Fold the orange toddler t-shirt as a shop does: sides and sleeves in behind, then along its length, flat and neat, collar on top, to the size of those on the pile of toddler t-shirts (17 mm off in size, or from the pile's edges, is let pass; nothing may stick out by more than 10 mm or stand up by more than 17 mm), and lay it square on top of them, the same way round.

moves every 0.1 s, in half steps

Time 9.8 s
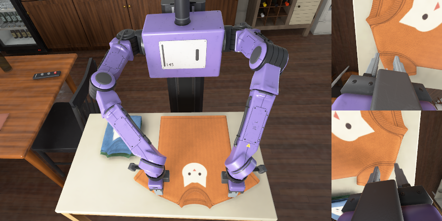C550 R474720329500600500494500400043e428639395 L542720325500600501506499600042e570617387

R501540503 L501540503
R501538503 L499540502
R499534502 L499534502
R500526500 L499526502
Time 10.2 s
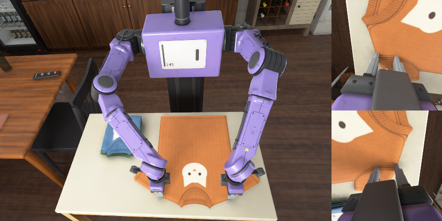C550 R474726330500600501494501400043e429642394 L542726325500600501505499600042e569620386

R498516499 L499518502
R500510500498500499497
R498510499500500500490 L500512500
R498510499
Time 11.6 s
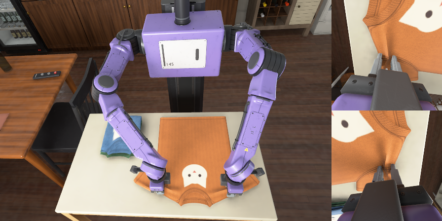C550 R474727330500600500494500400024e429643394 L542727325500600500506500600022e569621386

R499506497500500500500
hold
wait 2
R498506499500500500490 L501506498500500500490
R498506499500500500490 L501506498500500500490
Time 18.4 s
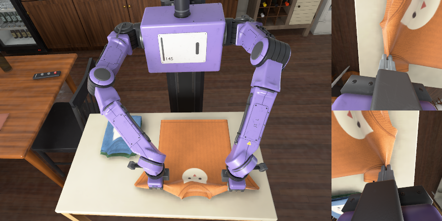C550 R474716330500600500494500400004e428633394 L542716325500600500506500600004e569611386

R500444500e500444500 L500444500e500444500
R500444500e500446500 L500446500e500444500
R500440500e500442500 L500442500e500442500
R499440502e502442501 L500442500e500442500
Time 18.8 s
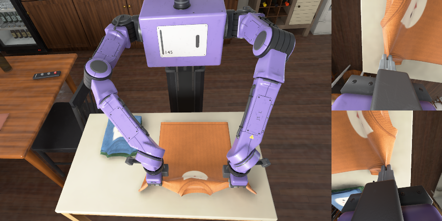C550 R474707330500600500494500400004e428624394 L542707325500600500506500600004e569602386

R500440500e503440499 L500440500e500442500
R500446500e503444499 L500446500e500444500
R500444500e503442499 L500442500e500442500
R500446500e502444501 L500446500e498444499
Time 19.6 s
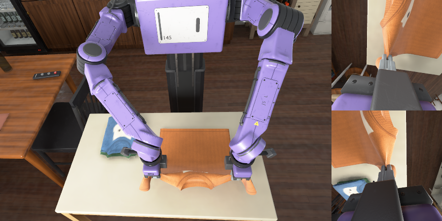C550 R474693330500600500494500400004e429609394 L542693325500600500506500600004e569587386

L500498500
hold
R500498500
R500498500
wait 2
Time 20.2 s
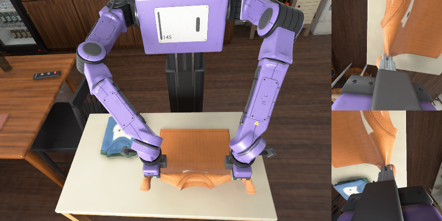C550 R474692330500600500494500400004e429608394 L542692325500600500506500600004e569586386

R500488500497500501500 L502486501498500499500
R503474499495500502500 L503472499496500500500
R504452497490500502500 L504452500491500500500
R505436498488500501500 L506438501488500501500
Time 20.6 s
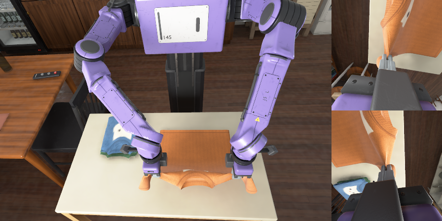C550 R474688329500600497494497400004e428606395 L543688325500600497506503600004e570583387

R505424498486500502500 L507424499486500502500
R506416496484500501500e475448510 L508416497484500501500
R508412497484500501500e476446513 L508412497482500500500
R509408495482500500500e475448515 L508410497482500500500
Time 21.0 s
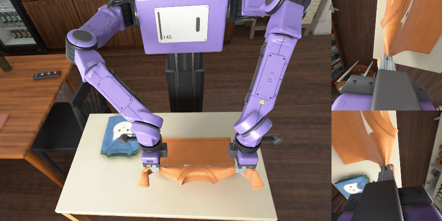C550 R475676329499599489494489401004e424598396 L544676324499599489506511599004e572573391

R506408496482500500500e480448513 L508408497482500500500
R507406495481500502500e481448517 L508408497482500500500
R506408496481500502500e483450516 L508408497482500500500
R509408495481500502500e487450518 L506408496481500502500
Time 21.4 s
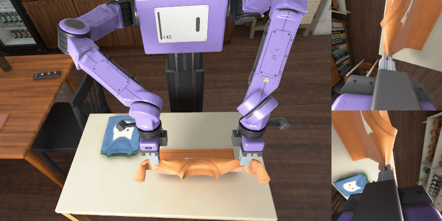C550 R476662328499598479494479402004e421590398 L545662324499598479506521598004e574562398

R506408496481500502500e487452518 L506408496481500502500
R507406495481500502500 L506406496479500501500
R506406496479500501500 L507406495480500499500
R506408496479500501500 L507408495480500499500
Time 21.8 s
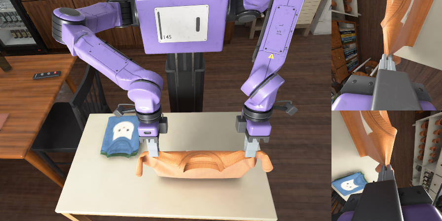C550 R477648327498595469494469405004e419583401 L546648323498595469506531595004e576554406

R506412496479500501500 L506412496482500500500
R504416495481500502500e493466519 L506416496481500502500
R504428495484500501500 L504428497484500501500
R504442497488500501500 L504442495487500500500
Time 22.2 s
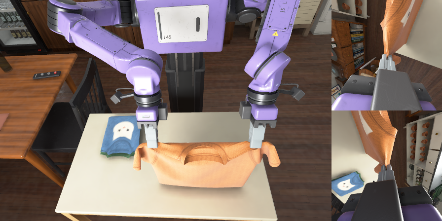C550 R478635326498592460494460409004e418577404 L547635322497592460505540592004e577548413

R504464497 L502464496
R501480498496500500500
hold
hold
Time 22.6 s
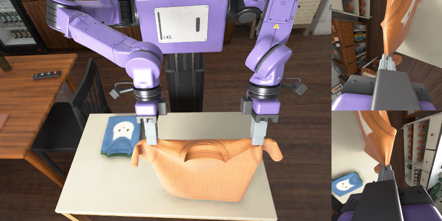C550 R478632326498591458494458409004e418575405 L547632322498591458505542591004e577546415

hold
hold
hold
hold
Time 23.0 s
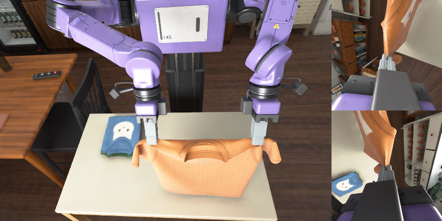C550 R478632326498591458494458410004e418575405 L547632322498591458505542591004e577546415

hold
hold
hold
hold
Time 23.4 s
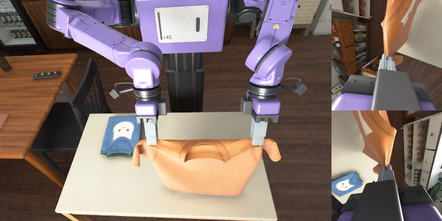C550 R478632326498591458494458410004e418575405 L547632322498591458505542591004e577546415

hold
hold
hold
hold
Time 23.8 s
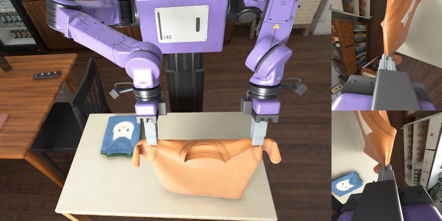C550 R478632326498591458494458410004e418575405 L547632322498591458505542591004e577546415

hold
hold
hold
hold
hold
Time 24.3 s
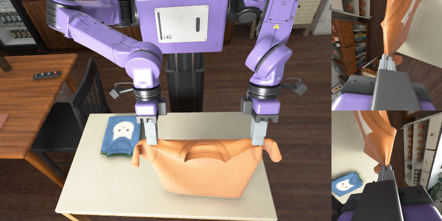C550 R478632326498591458494458410004e418575405 L547632322498591458505542591004e577546415

hold
hold
hold
hold
Le512502499
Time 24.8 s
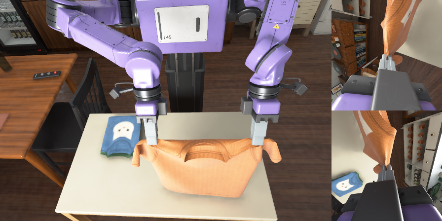C550 R478632326498591458494458410004e418575405 L547632322498591458505542591004e577546415

Le532510493
Le555522487
Le573534482
Le582544478
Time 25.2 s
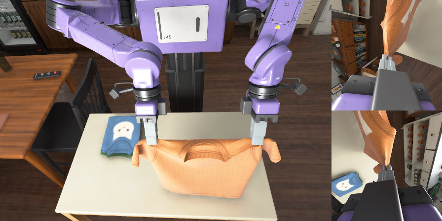C550 R478632326498591458494458410004e417575405 L547632322498591459506542591004e583549414

R500500500 Le583552476
R497500488 L500498487497500501500e561550472
R497502470 L500498469e531544468
R496504454 L499502453
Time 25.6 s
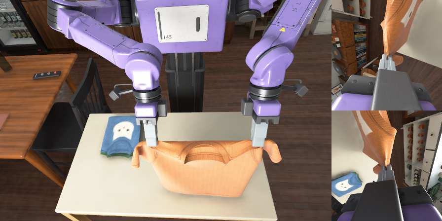C550 R478632324498591458494458409004e418575405 L547632320497591458505542591004e594556409

R496510445 L498508445
R495516464 L498518463
R500524496 L498524495
R502526532 L500526531500500500500
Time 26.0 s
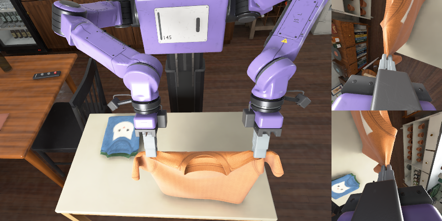C550 R478635319498591458494458409004e421578402 L546635315497591458506542591004e592560405

R504526560502500501500e472496513 L503524562503500499500
R504524575504500500500 L505524576504500500500
R505524580509500500500 L505524580509500500500
R504526578511500501500 L504528578512500499500
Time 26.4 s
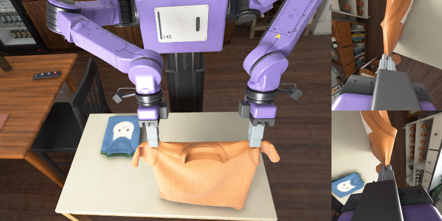C550 R479639330498592460494460409004e417576405 L547639326497592460506540591004e595557409

R504532575511500501500 L505532576e521490526
R503536572509500500500 L504536573509500500500
R503542572e477504511 L505542572507500499500
R503546571505500498500 L504544569
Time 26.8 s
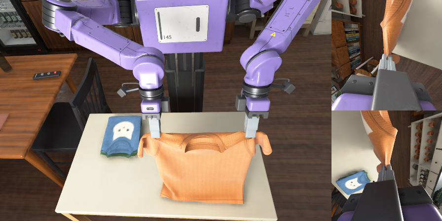C550 R479644341498593464494464407004e413575407 L548644337498593464506536593004e598555413

R503550566504500500500 L503550566505500498500
R502552563507500499500 L504552564505500498500
R503552562506500501500 L502554563507500499500
R503554562509500500500 L505554563507500499500
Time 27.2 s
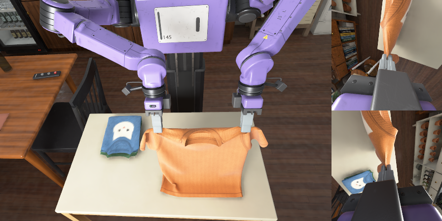C550 R480652350498594466494466406004e411576408 L548652346498594467506533594004e598554415

R503556562509500500500e492514498 L503554562509500500500
R503556562509500500500e491518496 L504556560509500500500
R504558560509500500500 L502558559509500500500e499506493
R503558557509500500500 L503560557509500500500e496506489
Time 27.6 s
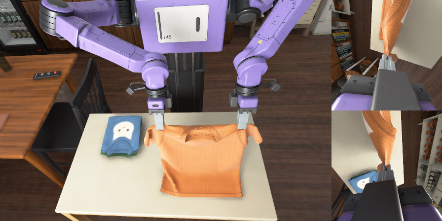C550 R480661360498596471494471405004e410578408 L549661355498596471506529595004e597554415

R503560557 L505560558507500499500
R503560557507500499500 L505558558507500499500
R503560557507500499500 L505560558507500499500
R503558557 L502558559
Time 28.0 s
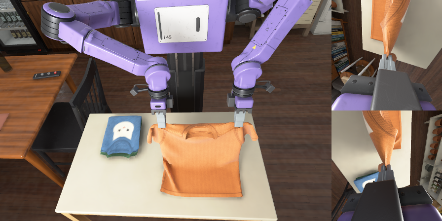C550 R481670368498597474494474404004e410581407 L550670364499597474506526597004e595554413

R503560557504500500500 L502560559504500500500
R503558557504500500500 L503558557504500500500e476508477
R503558557e506524487 L503558557
R503558557e504528487 L503558557
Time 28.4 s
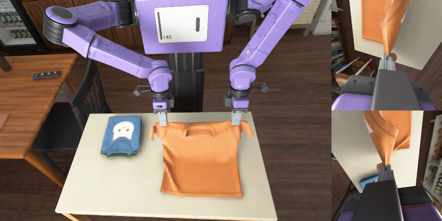C550 R481679377498597476494476403004e411583405 L550679373499597476506524597004e591555409

R503560557 L503558557
R502558555503500499500 L503556553502500501500
R502554550 L502554550
R502546546 L503548544
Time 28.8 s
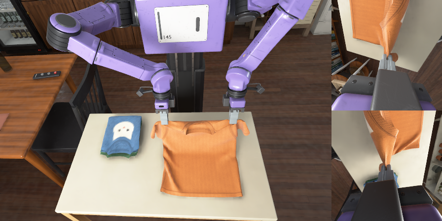C550 R482688385499597477494477403004e412588403 L550688381499597477506523597004e590560404

R502538537 L502540537
R503526526 L501526525
hold
R499506506
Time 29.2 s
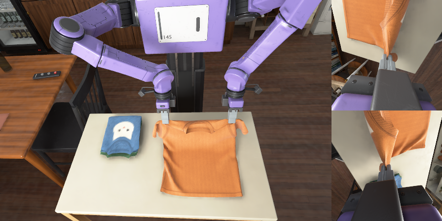C550 R482692389499597477494477403004e414590401 L551692384498597477506523597004e592565401

hold
hold
hold
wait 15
R499500497 L501500498 B499500500
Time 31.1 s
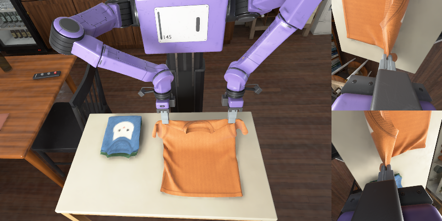C550 R482692389499597477494477403004e414590401 L551692385498597477506523597004e592565401

R500500491 L499500493 B496500500
R499500484 L500500487 B493500500
R499498479e495506502 L499500479 B490500500
R497498474 L498500472 B488500500
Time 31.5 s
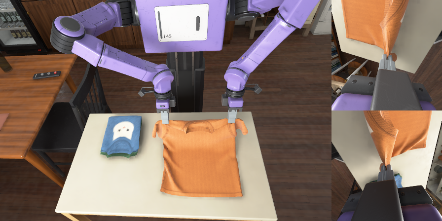C550 R482692389499597477494477403004e414590404 L551692385498597477506523597004e592565403

R498500468 L497500465 B486500500
R496500462 L496500462 B485500500
R497500461 L497498461 B485500501
R497498461 L499500462 B485500501
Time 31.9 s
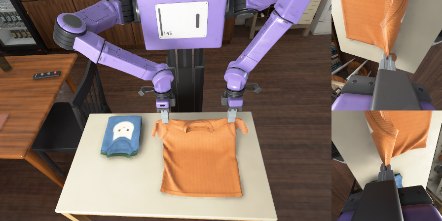C550 R482692390499597477494477403004e414591410 L551692386499597477506523597004e589564409

R498498463 L500498464 B487500500
R498500468 L498500468 B489500500
R497500474 L499500475 B492500500
R498502481 L498500481 B494500500
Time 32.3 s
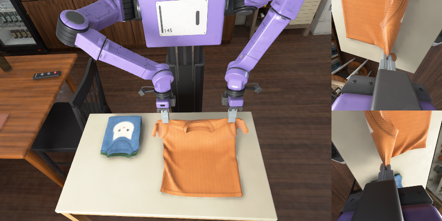C550 R482692390499597477494477403004e414591414 L551692386498597477506523597004e588564413

L499500488
hold
hold
hold
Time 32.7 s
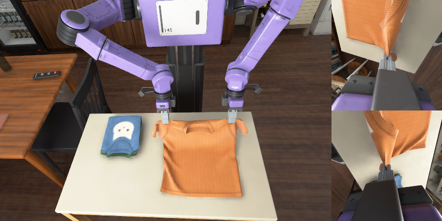C550 R482692389499597477494477403004e415591415 L551692385498597477506523597004e587564413

hold
hold
hold
R499500502493500501500 L501500503494500499500
R500500504486500502500 L502500505487500500500
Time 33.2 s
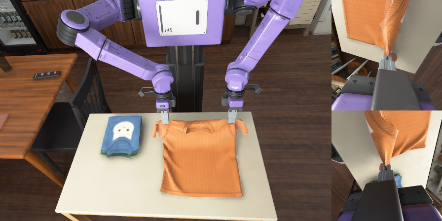C550 R482692389499597477494477403004e415591415 L551692385499597477506523597004e587564413

R499500506475500501500 L503500508475500501500
R499500511468500502500 L502500510466500501500
R500502513461500503500 L499502511459500502500
R501504516458500504500 L497504514456500503500
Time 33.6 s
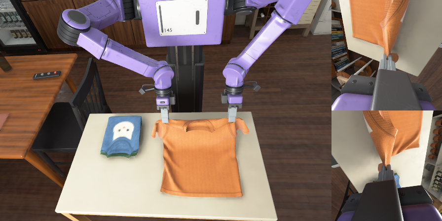C550 R482692390497593463494463407004e416591414 L551692386499593463506537593004e595569413

R502506519457500501500e523522485 L497504516455500505500
R502508519459500502500e527530482 L498506517457500506500
R503510521462500501500 L499508520460500505500
R502512523463500502500 L498512521462500504500
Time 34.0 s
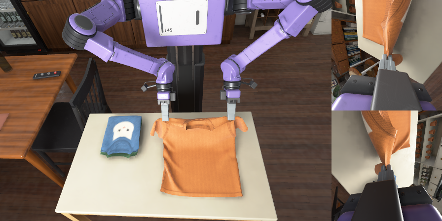C550 R482694393496583444495444417004e420594412 L551693389497583444505556582004e602580410

R503518526464500500500 L499518524465500503500
R502524528468500502500 L501524525468500502500
R502530528470500501500 L500528527470500501500
R501532525475500501500 L500532527475500501500
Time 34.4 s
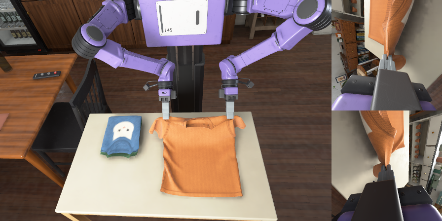C550 R482697397496572430495430428004e427602409 L551697392496572430504570572004e603594407

R502530523479500501500 L501530525479500501500
R502526519484500501500 L501526521484500501500
hold
R499510506 L501510507
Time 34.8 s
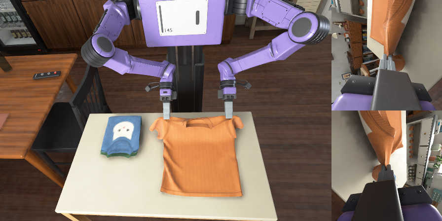C550 R483701400495565424496424435004e431610408 L551701396495565424504576565004e603605406

hold
R499502502
hold
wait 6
R499502506498500499500 L499502506497500501500
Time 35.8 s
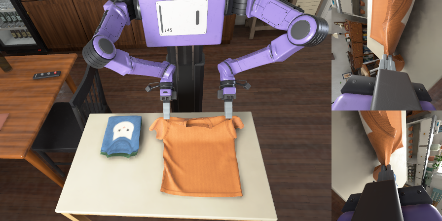C550 R483701400495564424496423436004e432611408 L551701396495564423504577564004e602606406

R500504513496500500500 L501504512
R500510522 L501510521496500500500
R502514528493500501500e507542503 L502514528493500501500e488538497
R502518532493500501500e508552506 L504518533491500500500e478540491
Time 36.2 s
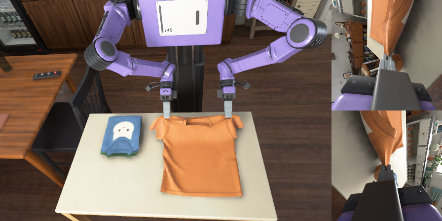C550 R483703403495563422496422437004e432614408 L551703398495563422503578563004e602609406

R502522537491500500500 L502522537491500500500e466546488
R500526536491500500500 L502526537491500500500e463550489
R500528536491500500500 L500528536491500500500e461552490
R502530532491500500500 L501530534491500500500e460552491
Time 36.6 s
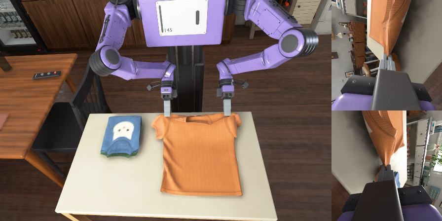C550 R483706408495559420496420441004e434623409 L552706404495559420503581559004e597617404

R503532530491500500500 L503532530491500500500e460554496
R502536528491500500500 L502536528493500501500e457552497
R500538527493500501500 L502538528493500501500e458552500
R500540527493500501500 L500538527e459550502
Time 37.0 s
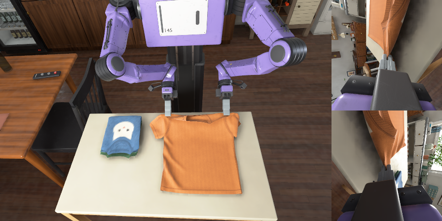C550 R483711412495556417496417444004e435632412 L552712408495556417503583556004e591624403

R501538525 L501538525496500500500e470550507
R501538525495500502500 L502538523496500500500
R501536521 L501536521496500500500
R500532518 L501532516
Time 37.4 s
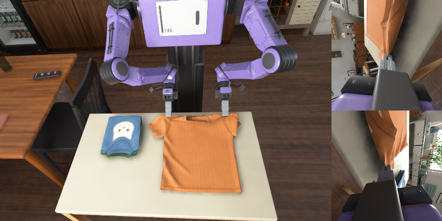C550 R484717416495553416497415447004e437639415 L552717412495554416503584553004e587632404

R500526513498500499500 L500526513
R500516509 L500516509
hold
hold
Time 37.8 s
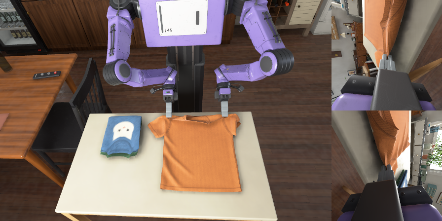C550 R484721418495553415496415447004e438642416 L552720414495553415503585553004e587636406

hold
hold
R500500500500500500526 L500500500500500500526
hold
hold
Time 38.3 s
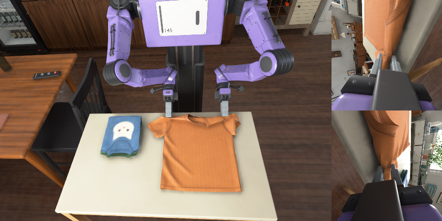C550 R484721418495553415496415447030e438642416 L552721414495553415503585553030e587636406

hold
hold
hold
hold
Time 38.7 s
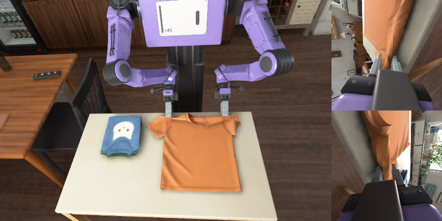C550 R484721418495553415496415447030e438642416 L552721414495553415503585553030e587636406

R500498509 L502498510
R502496519502500501500 L502496519
R502492532504500500500 L503492530503500499500
R501486538506500501500 L502486537506500501500
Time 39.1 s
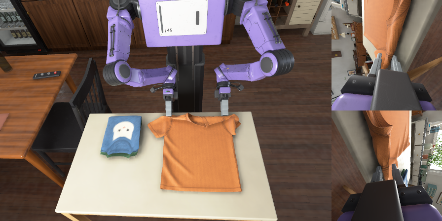C550 R484720420495554416496416447030e438643417 L552720416495553416503585553030e588637407

R502480537509500500500 L503480535509500500500
R502476528513500500500 L501476530513500500500
R502470519519500498500 L499470520519500498500
R501466512525500499500 L500466513525500499500
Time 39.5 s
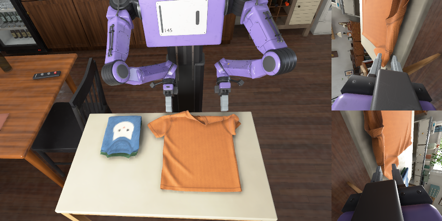C550 R484717425495559419496419441030e436643417 L553717421495558419503581558030e589635406

R500460509530500497500 L500462509530500497500
R499458506532500498500 L501460507532500498500
R499462506532500498500 L499462506530500497500
R501468507528500498500 L499470506528500498500
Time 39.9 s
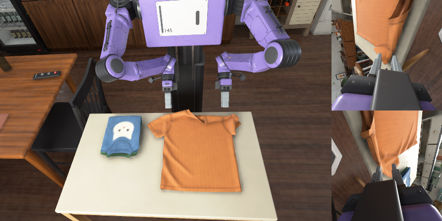C550 R484711426496571430495430429030e434632412 L553711422495571429504571570030e586622401

R502478505 L500480504
hold
hold
hold
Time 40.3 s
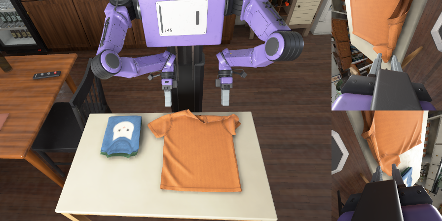C550 R484708427496576435495435424030e433627411 L553709422496576435505565576030e584614399

hold
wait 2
L497500492504496502525
L494502481509492504500
L489506468514486509500
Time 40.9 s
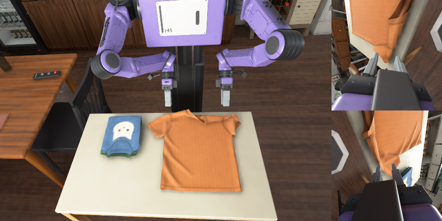C550 R484708427496576435495435424030e433627411 L553709421496577436503564577055e584613399

L484510459518482513500
L482512455521478517500
L483512458523474518500
L482510464523472518500
